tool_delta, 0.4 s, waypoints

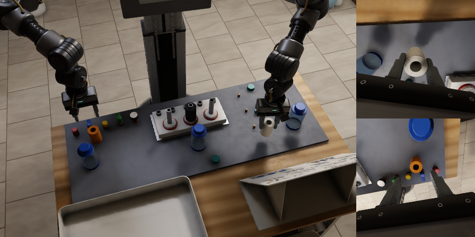R -352 1011 763, 0 100 0, -96 0 -27, 62. L 308 1095 768, 0 100 -10, -100 0 1, 42. Base. Camera 1200, -2 81 59, 100 3 0

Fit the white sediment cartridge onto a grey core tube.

R500500500 L459624422500485481490 B500500500
